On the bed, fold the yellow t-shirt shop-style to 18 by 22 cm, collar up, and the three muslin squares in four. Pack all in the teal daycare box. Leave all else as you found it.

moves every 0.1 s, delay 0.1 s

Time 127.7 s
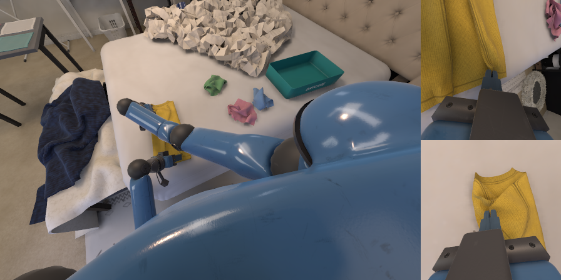C561 R416667384511585551594474523003e476610311 L461670317545574549588453491002e447653213

L498500499
R501500501500500500516 L495500498501500500517
R500499500500499501500 L493500497501499501500
R497498499501498502521 L492498495500498504522
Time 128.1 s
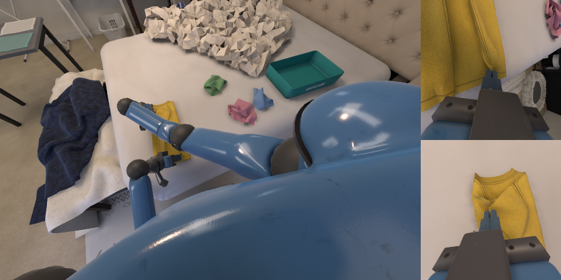C561 R416667385511585551594474523003e477610311 L460670317545574550588453491002e447653213

R495496498501496504500 L487497494500497508500
R494494498501494505500 L482498495501497511500
R497495499500494505500 L481497497501498511500
R499494500500495505500 L481495498500499510500
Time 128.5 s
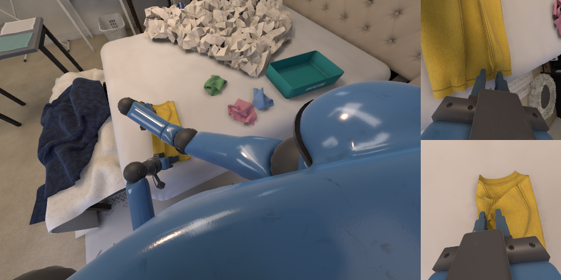C561 R415665384504585553593478528024e480616309 L454669315535578552593463494024e447653211

R501494500500496505500 L481495499500500509500
R502494500499496505500 L480494500501500509500
R503493500499496505500 L480493501501500509500
R503492500499497504503 L480492502500501508503
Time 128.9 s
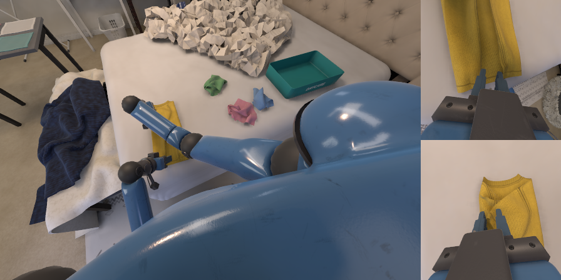C561 R415662384493585552593486535024e484622308 L445666314523582553597477494024e447653212

R504494499499497504500 L480492503500502508500
R504494499499497504500 L480492504500502508500
R505494499499497503500 L481492504500501507500
R505493500499497503500 L482493505500501506500
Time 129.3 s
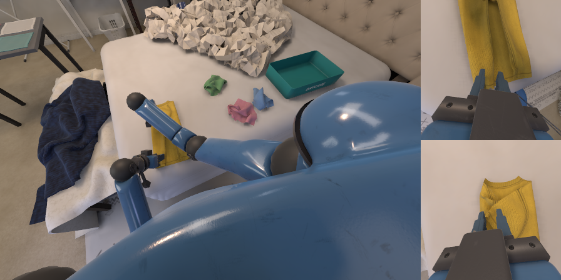C561 R417658383485585550591492540027e489626308 L436662315514584553599489491027e446654217

R506494500499497504500 L482494506500502506500
R506496499499497503500 L484494506500502505500
R506497499499497503500 L486495508501502504500
R506498500499497502503 L487496508500502503503
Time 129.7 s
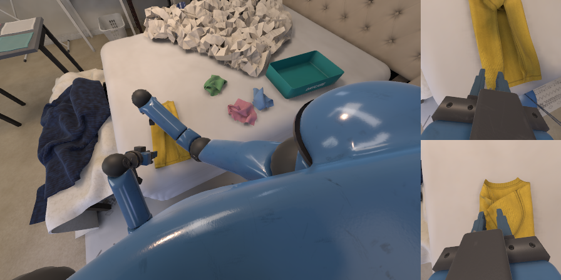C561 R419655383479585548590497544027e492629308 L428658318508585553599497489027e445654223

R507498501499497502500 L488497509500502502500
R508498501500497502500 L490497509
R511499501500496501500 L491498509500501501500
R512499502499496501500 L490497509500501501500
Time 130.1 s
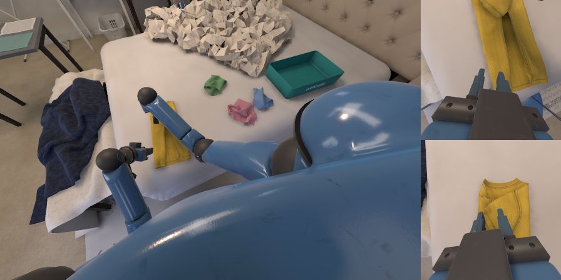C561 R422654383474585546588501548030e496631307 L423656322507585553599500486030e442653229

R513499503499496501500 L490498509500502501500
R515500504499495501500 L490498509
R517499505499494500500 L491499509500501501500
R519498506500494500503 L491498509
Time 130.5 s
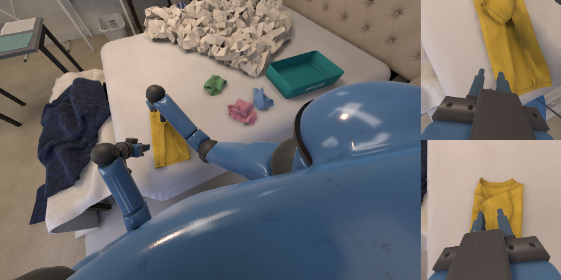C561 R428653384469585543584503554030e500634308 L419655326507585553599501484030e440653234

R520500505500494500500 L491499509500501500500
R521500506499494499500 L491499509500502500503
R521500507500494499500 L492499508
R522500507500494499500 L492499508500501500500
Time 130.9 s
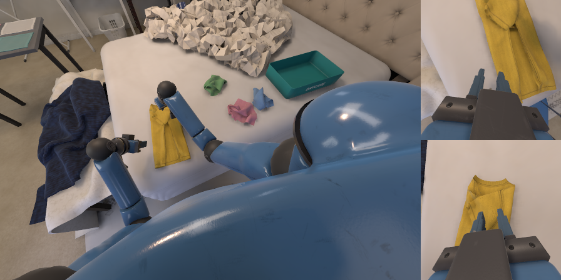C561 R437652387466585539578503562030e506636309 L415654330508585552598502482030e437651239

R524500508500494498500 L492500508500501499500
R525500508500494498500 L492500509500501499500
R523501507500494498500 L493500508500501499500
R520501507500494499500 L494500507500501499500
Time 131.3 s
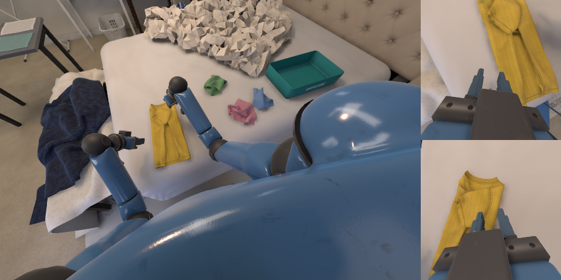C561 R447652390464586536572501569033e511638311 L411653334510585552598501480033e434650244

R515501505500496499500 L496501505
R510501503500498499500 L498501503
R504501501
hold
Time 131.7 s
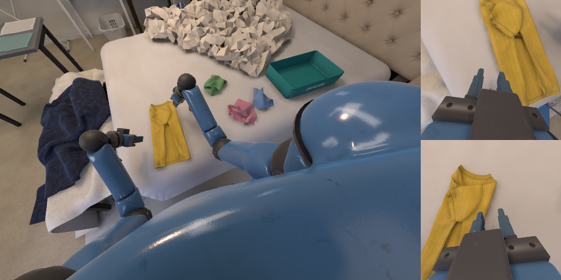C561 R454652392463587534568500574033e514638312 L410653336511585552598500479033e433649246

hold
R499501502 L499501504
R498501504 L498501509501500500500
R496501506499499499500 L497501515501499500500
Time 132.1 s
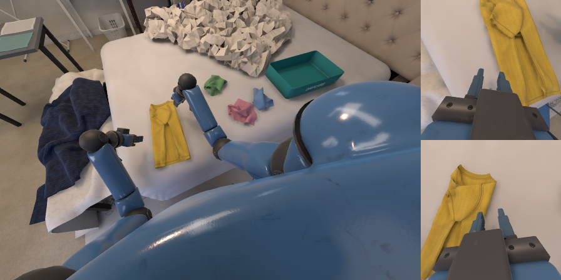C561 R454652393463587534568500574033e514638312 L409653337511585552598500479033e433649247

R495502508 L496501521
R494503510500499499500 L495501526501498500500
R493504511500499499500 L495501528501498500500
R493504510499499499500 L495501528501498500500
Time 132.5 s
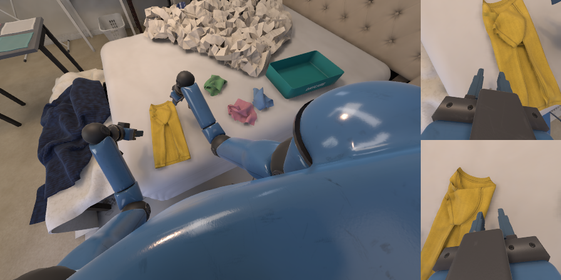C561 R452652396464587533567500575033e512635315 L408653345510584553598500481033e431647252

R493504510 L495501528501498500500
R493505510499499500500 L496501528501498500500
R493505510499498499500 L497501528501498500503
R493505509 L497501528501498500500
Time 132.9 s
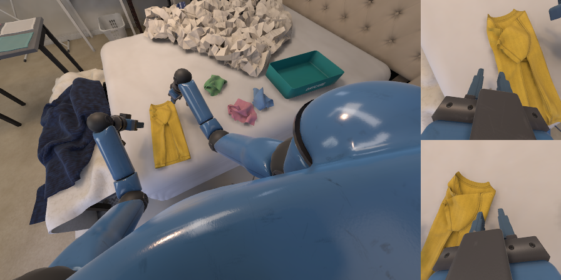C561 R449654401464588531566500576033e510632319 L406653358509584554599500484033e428643261

R492506508 L497501527501498500500
R492506508500499500500 L498502527501498500500
R493506508500499499500 L498502527
R493507508500499499500 L498502527501499500500
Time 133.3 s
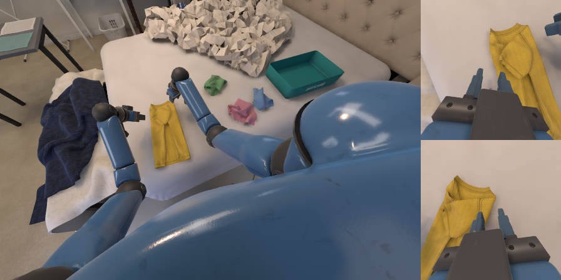C561 R446656405465589530564500577033e508628323 L405654370508583555599500487036e427638269

R492506508 L498502526500498500500
R493507507499499500500 L499504526500498500500
R493508506 L500506526
R493509506500499500500 L500509526501499500500
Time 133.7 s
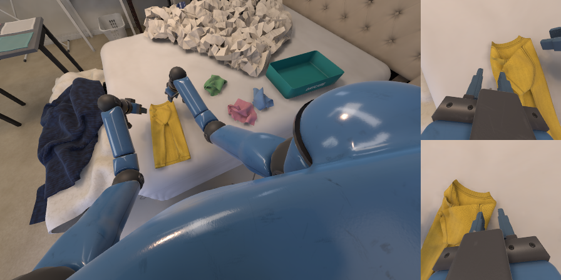C561 R442659408465589528563500578033e505624326 L404655382507583555599500489036e425631278

R492509506500498499500 L500510526
R492510506 L501512526500498500500
R493510506 L502514525
R494510504500499500500 L502514523
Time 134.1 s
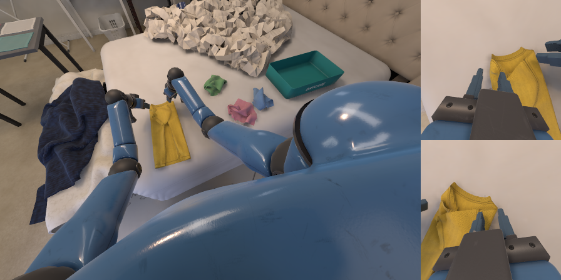C561 R439663411465590527561500579033e503620328 L404659394506583556600499491036e425623286

R494509503 L501513520
R495507503 L501509514500499501500
R497505502 L501506508
L501503504
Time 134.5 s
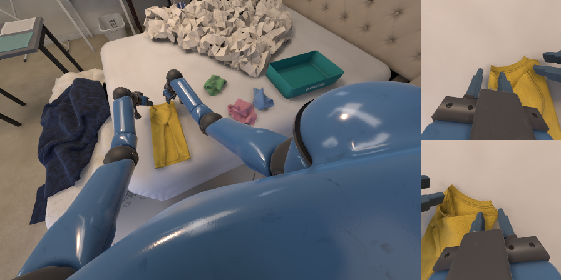C561 R437667412465590527561500579033e501617330 L405664402505583556600500491036e424614293

hold
L500501500
hold
R500502500 L500502500
R500505501 L500507500
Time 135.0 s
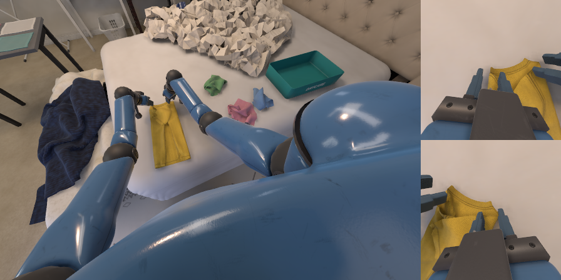C561 R436667413465590527561500579033e501616330 L405665404504583556600500492036e424613294

R501508502 L501513501
R501509502 L501515501
R501510502 L501514501
L501509501
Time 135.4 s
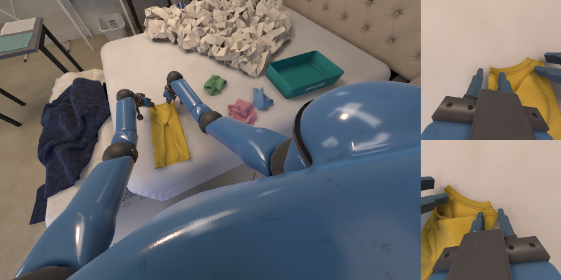C561 R437669413465590527561500579033e501616331 L405669404504583556600500492036e424612295

R500503500
hold
hold
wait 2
R500502501
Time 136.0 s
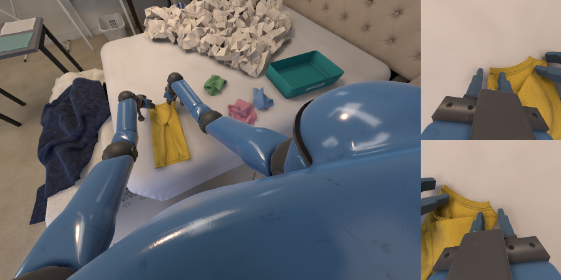C561 R437671414465590527561500579033e501616331 L406671404504583556600500492036e424611295

R499502501 L500503501
R499502501
R499503500 L500502501
L500503501
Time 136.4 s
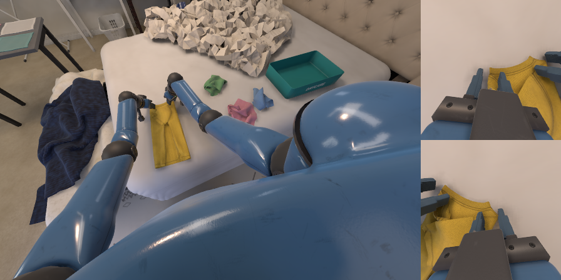C561 R436671414465590527561500579033e501615331 L406671404504583556600500492036e424611295

R499503501 L500503502
hold
R499503501
hold
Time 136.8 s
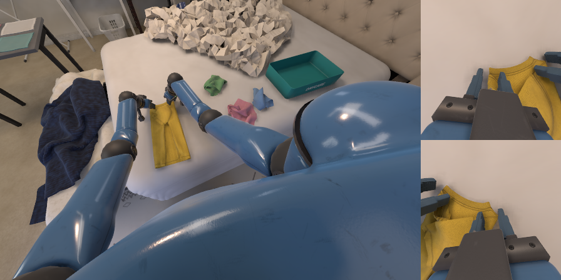C561 R436671414465590527561500579033e500615332 L406671405504583556600500492036e424610296

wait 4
L500503502
R499504501 L500504502
hold
hold
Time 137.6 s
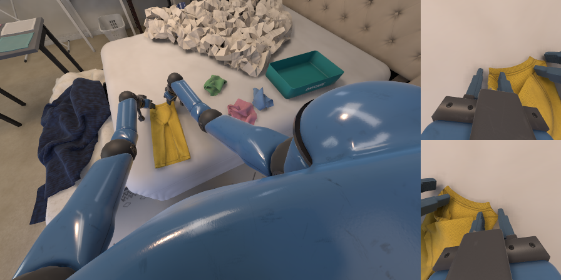C561 R436672414465590527561500579033e500614332 L406672405504583556600500492036e424610297

hold
L500504502
R499505501
L500505502
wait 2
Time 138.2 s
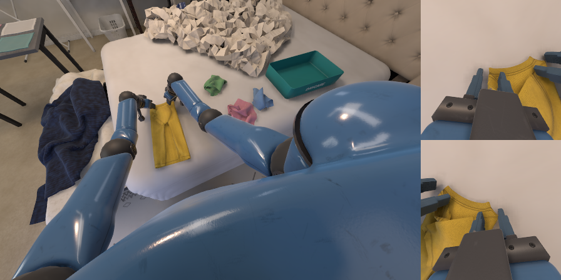C561 R436672414465590527561500579033e500614332 L405672405505583556600500492036e424609297

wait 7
R499505500500500500494 L500505502500500500495
hold
R498505500500500499490 L500505502500500500490
R498505500
R498505500500500500495 L501505502500500500485
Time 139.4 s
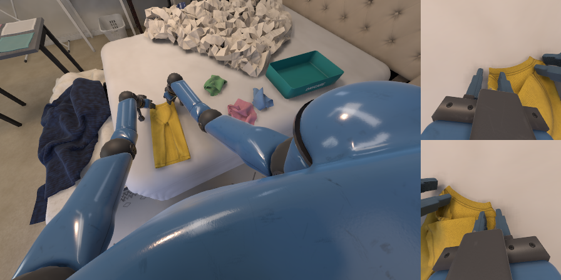C561 R436672414465590527561500580023e500614332 L406672405505583556600500491035e424609297

R498505499
R499505499500500500494 L499505501500499500495
R498506499
R499506500500500499497 L499505501500500501493
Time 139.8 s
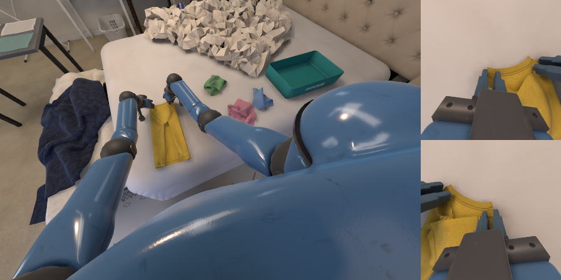C561 R435672413465590527560500580012e500615332 L406672405505583556600499492015e424609297

R499506499 L500506502
R499506499499500500497 L500506502500500500497
R498506499
R498506499
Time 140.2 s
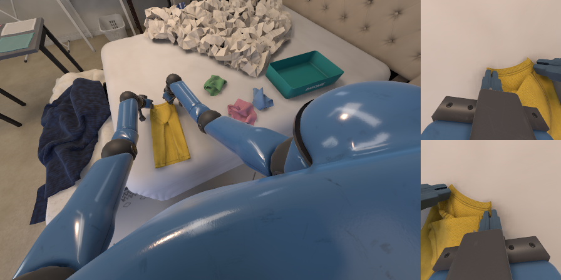C561 R434672413465590527560500580005e500615331 L406672405505582557600500492002e424609297

R498506498500500499500
L500506501
hold
hold
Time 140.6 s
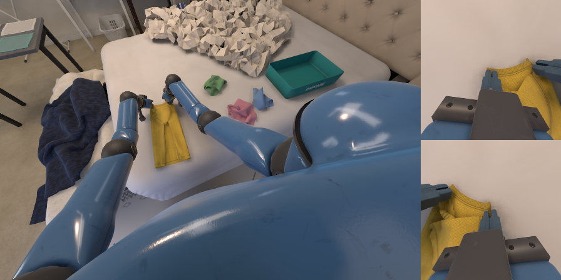C561 R434672412465590527561499580005e499615331 L407672405505582557600500492002e424610297

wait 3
R499503500500500500500 L499502500
R499498499 L499498500501500500500
R500491499502500501500 L499490500502500501500
R501483499504500502500 L500482499503500502500
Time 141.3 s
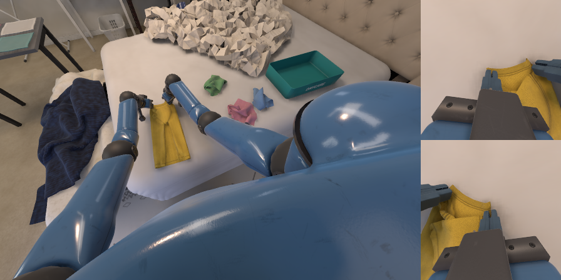C561 R434671412465590527561499580005e500616330 L407671405505582557600500492002e425611295

R502478497504500502500 L500476498505500502500
R503476496504500501500 L501475496505500501500
R503476495505500501500 L501475494505500501500
R502477494505500501500 L501476493505500502500
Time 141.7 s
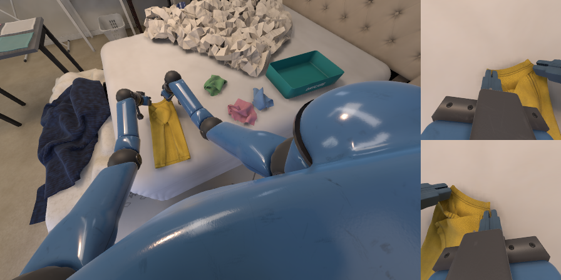C561 R435662411463587533561496579005e502621326 L407661404503579562600503492002e426619290

R503477492504500501500 L501476491504500502500
R504477490504500502500 L503476490504500501500
R504479488505500502500 L503478488505500501500
R504480488505500501500 L503479487505500502500
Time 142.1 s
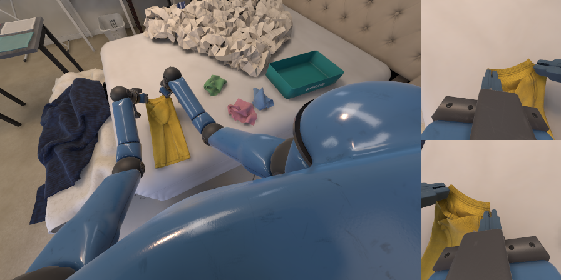C561 R436651407462584539561492579005e504626322 L408650400501574567600505492002e428625285

R505481488504500501500 L503480487505500502500
R505481487504500502500 L505480486504500501500
R505482484504500502500 L506481484504500501500
R506482483505500501500 L506481483505500501500
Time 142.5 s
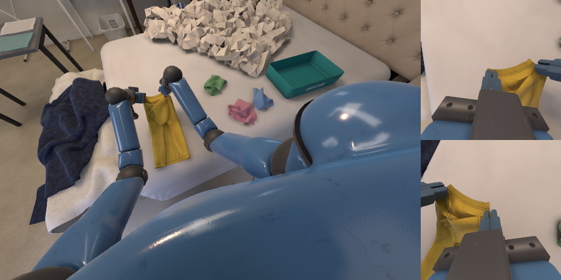C561 R438642401460580544561487578005e505631318 L409641394499569572599508493002e429631279

R506483482505500501500 L506483481505500502500
R506484480504500501500 L506484480504500502500
R506486480504500502500 L507486480504501501500
R506489480505500502500 L507488480505501501500
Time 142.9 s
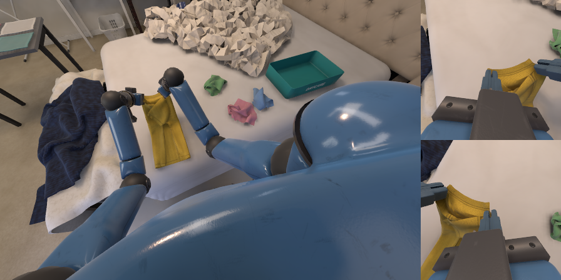C561 R441634393458576550561483577005e507635312 L412632385498564577599511494002e431636273

R507491480505500501500 L507490479505500502500
R507492479504500501500 L508492478504500502500
R507493478504500501500 L508493477504500501500
R507493477505500501500 L508493477505500501500
